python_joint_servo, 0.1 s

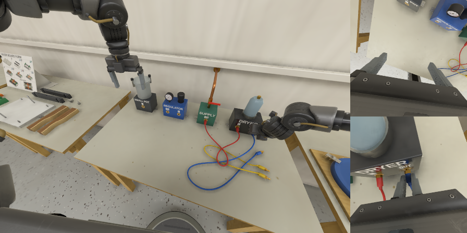R joints 101 51 -123 109 -50 -31 -27, 590 -386 904, 54 -11 -83, -19 -98 0, 14. L joints 134 20 -131 81 -74 44 142, 574 262 1170, 0 0 -100, 0 -100 0, 110. Torso joints 732. Base. Camera 130 10 1432, 71 8 -69, 11 -99 0
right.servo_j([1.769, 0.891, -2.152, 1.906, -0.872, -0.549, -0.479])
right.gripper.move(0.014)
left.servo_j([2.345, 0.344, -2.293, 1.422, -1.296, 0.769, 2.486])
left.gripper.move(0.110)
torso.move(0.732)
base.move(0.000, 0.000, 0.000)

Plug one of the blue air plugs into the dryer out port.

right.servo_j([1.752, 0.877, -2.144, 1.851, -0.839, -0.547, -0.512])
right.gripper.move(0.000)
left.servo_j([2.338, 0.335, -2.300, 1.404, -1.295, 0.775, 2.477])
